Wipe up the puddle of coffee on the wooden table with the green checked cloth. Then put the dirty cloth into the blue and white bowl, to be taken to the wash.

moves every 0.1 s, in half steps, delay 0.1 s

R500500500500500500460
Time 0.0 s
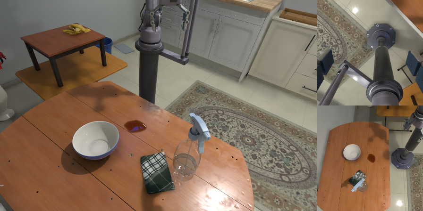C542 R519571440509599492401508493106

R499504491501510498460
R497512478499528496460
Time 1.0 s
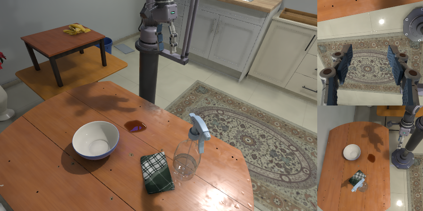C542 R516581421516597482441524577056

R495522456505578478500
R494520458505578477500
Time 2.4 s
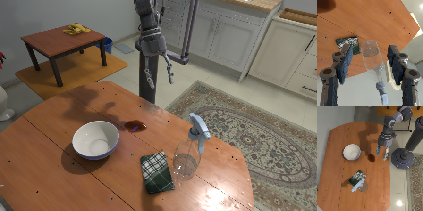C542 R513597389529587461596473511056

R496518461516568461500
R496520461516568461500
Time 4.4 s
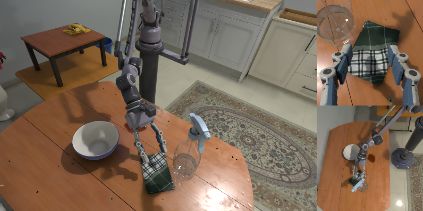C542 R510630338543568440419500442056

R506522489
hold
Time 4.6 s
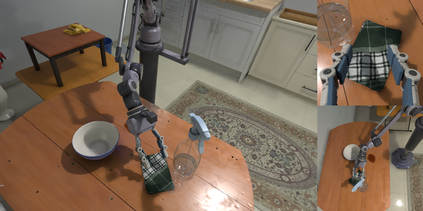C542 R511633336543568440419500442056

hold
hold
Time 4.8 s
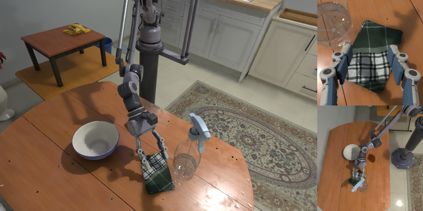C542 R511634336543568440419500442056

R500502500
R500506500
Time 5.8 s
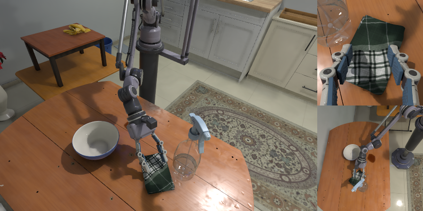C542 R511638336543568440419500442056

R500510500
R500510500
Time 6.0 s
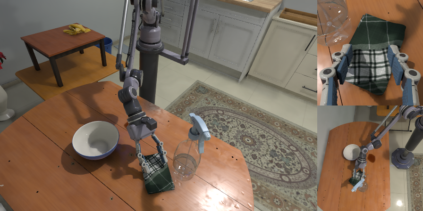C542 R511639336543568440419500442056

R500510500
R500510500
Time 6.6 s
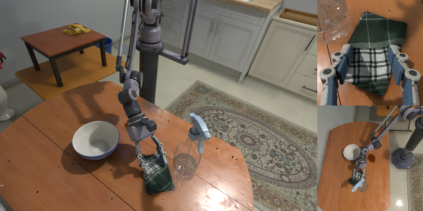C542 R511641336543568440419500442056

hold
hold
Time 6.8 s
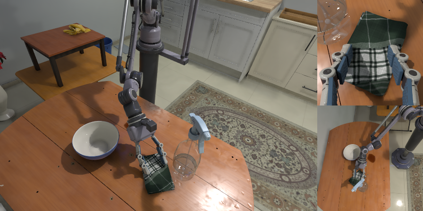C542 R511641336543568440419500442056

hold
hold
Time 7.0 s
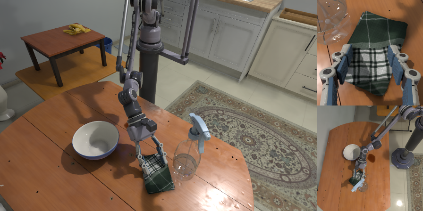C542 R511641336543568440419500442056

R500502500
R500504500498500499490
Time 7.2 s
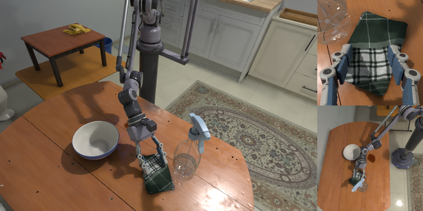C542 R511641336543568440419500442056

R498504499498500499490
R497504501499500502490
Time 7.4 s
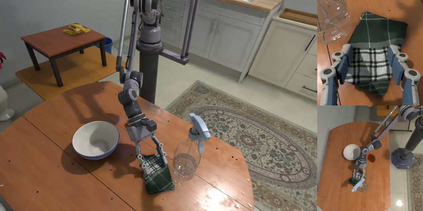C542 R511641336543567440419500442050

R497504503501500503490
R497504503501500503490
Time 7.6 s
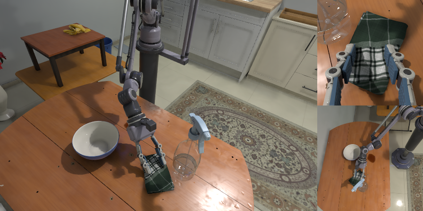C542 R511641336543567440419500442042

R495506503499500502490
R495506503499500502490
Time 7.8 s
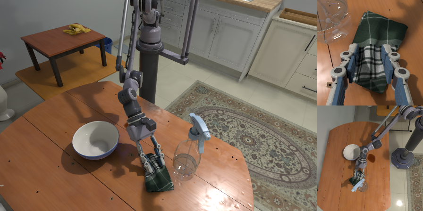C542 R511641336543567440419500442036

R495504503501500503490
R495504503501500503490
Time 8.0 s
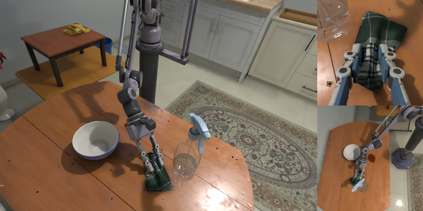C542 R511641337543567440419500442026

R495504503499500502491
R497504503500500500492
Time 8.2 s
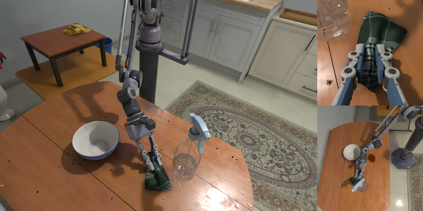C542 R510641337543567440419500442013

R499504502500500500495
hold
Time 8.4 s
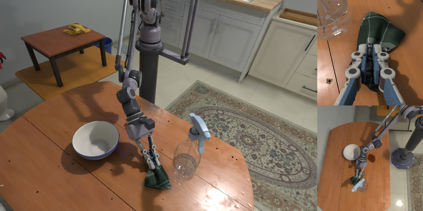C542 R510641337543567440419500442007

hold
hold
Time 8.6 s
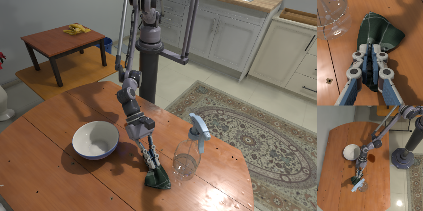C542 R510641337543567439419500442005

hold
hold
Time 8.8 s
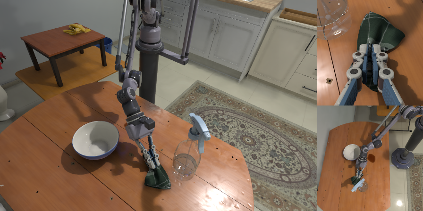C542 R510641337543567439419500442005

R496486507
R493470515
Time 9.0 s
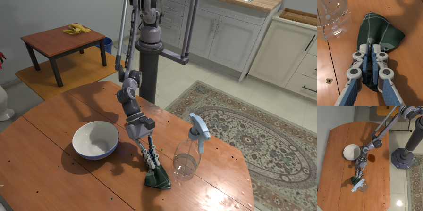C542 R510641337543567439419500442005

R490458526502500501500
R483450541502498501500
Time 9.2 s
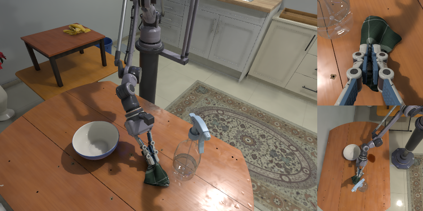C542 R509638339543567440419500442005

R472452561503496503500
R467460578503496503500
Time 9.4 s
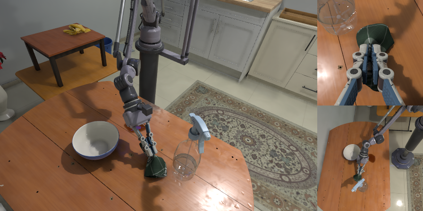C542 R507632343543568440419500441005

R464476587504494501500
R461490590506494502500
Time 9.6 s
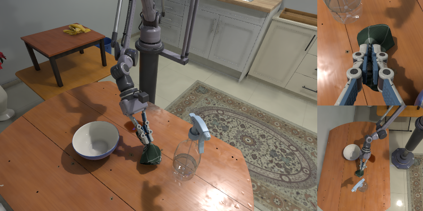C542 R503627354543569442420499440005

R461504590505494504500
R465516585505494504500
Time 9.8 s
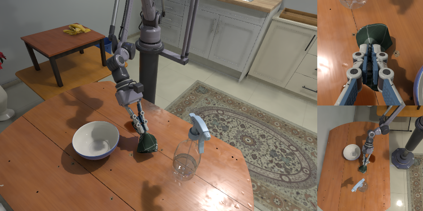C542 R498626364543571444421500438005

R469526570
R476532555504496501500
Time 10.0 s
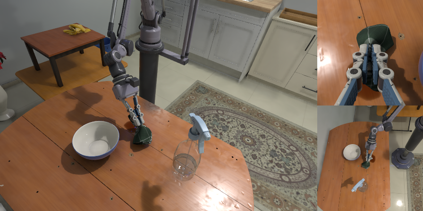C542 R495628371543572446422499437005

R482532538
R488528525
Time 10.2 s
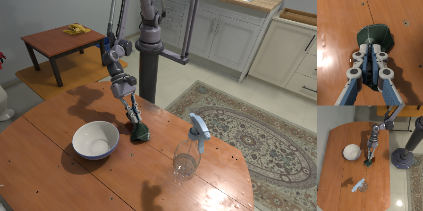C542 R492631378544572447423500436005

R494516513
hold
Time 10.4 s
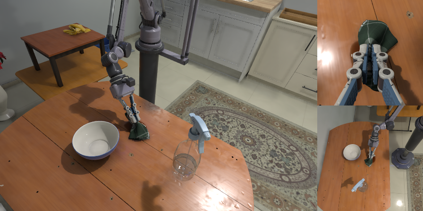C542 R491635381544573447423500436005

R500502500
hold
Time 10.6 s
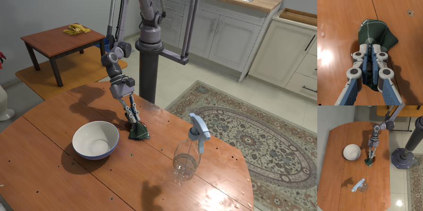C542 R491635381544573448423500436005

R500502500
R500512500
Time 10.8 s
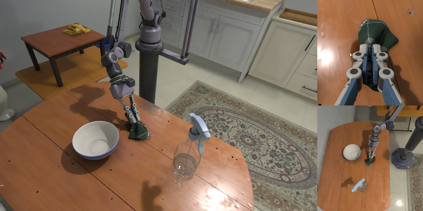C542 R491635381544573448423500436005

R503524499498500499500
R503524499
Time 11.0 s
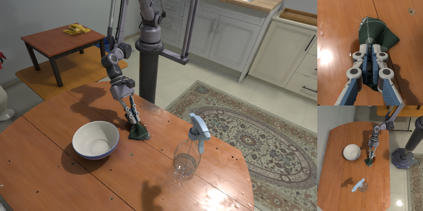C542 R491637381544573447423500436005

R500520500
R499514502
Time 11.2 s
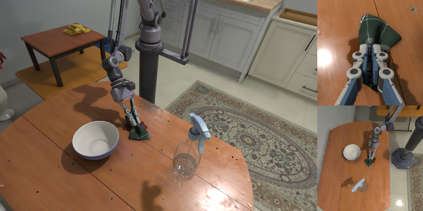C542 R491639381544572447423500436005

R502504501
R506500500
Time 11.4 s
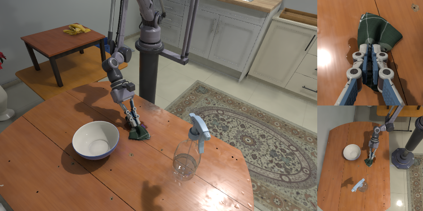C542 R491640381544572447423500436005

R510502503
R506504508
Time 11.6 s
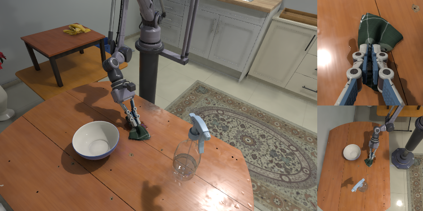C542 R492640381544572447423500436005

R498504512
R488502513
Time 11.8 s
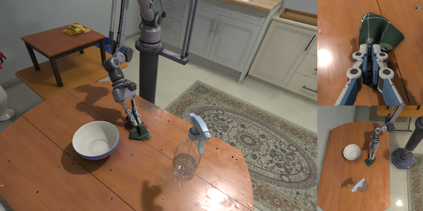C542 R492640382544572446423499436005

R479502508
R473504498
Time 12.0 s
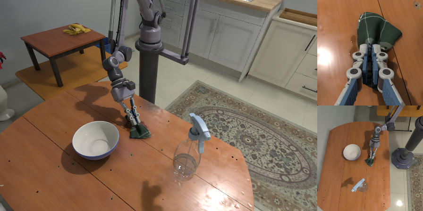C542 R491640383544572447423500436005

R475502488
R486502477
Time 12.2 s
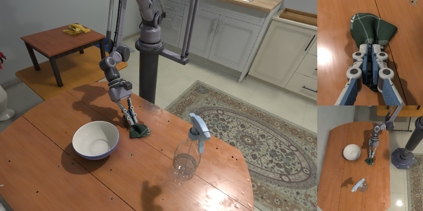C542 R488640383545572447423500436005

R501502469
R518502470
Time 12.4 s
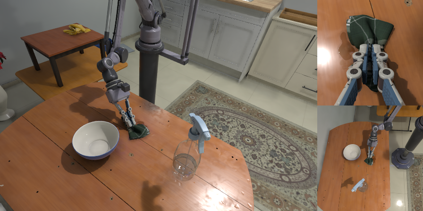C542 R487640380545572447423500436005

R534504477
R545504491
